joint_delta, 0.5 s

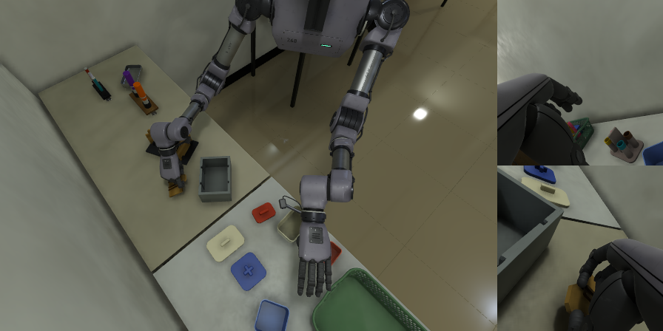R joints 17 25 85 41 -70 -18, 555 -394 42, -4 9 -100, 96 28 -1, 16, tips 15 24 109, 23 67 109, 5 44 67, -12 41 60, -27 39 55. L joints 50 -7 62 156 43 -163, 816 116 269, 55 11 -83, -82 -12 -56, 96, tips 15 12 123, 26 -105 124, 5 -106 125, -16 -106 122, -40 -102 103. Torso joints 439. Base. Camera 923 6 996, -46 -14 -88, -26 97 -1

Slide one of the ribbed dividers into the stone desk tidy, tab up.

R542533435587506646498t500501499i500498499m500500499r500500500l500500500 L500500500501500500500 B500500500
